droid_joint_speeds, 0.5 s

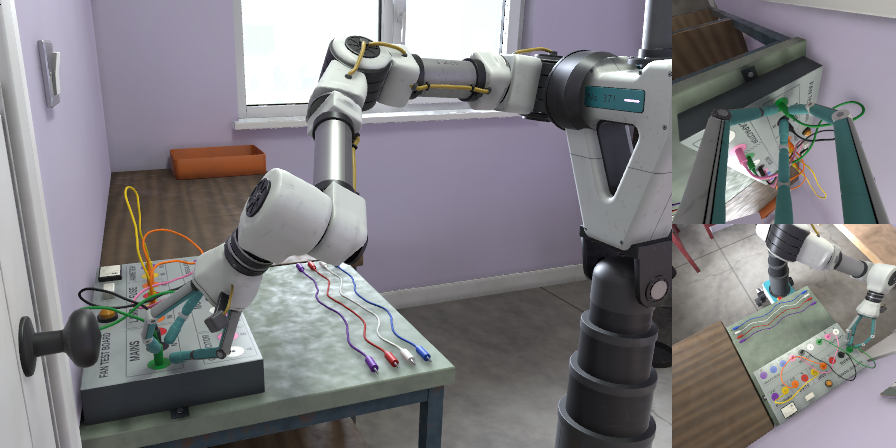R joints 102 1 -123 79 69 -83 128, 753 -39 85, 47 -48 -74, 53 -52 67, 17, tips 0 -16 199, 13 7 199, -12 7 199. Torso joints 314. Base. Camera 767 720 474, -31 -91 -29, -95 32 -1

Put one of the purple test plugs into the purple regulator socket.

[0.31, 0.08, 0.19, 0.07, 0.33, -0.13, -0.69, 0.88, 0.000, 0.000, 0.000, 0.001, 0.002, 0.001, 0.000, 0.000, 0.000, -0.001, 0.000, 0.000, 0.000]
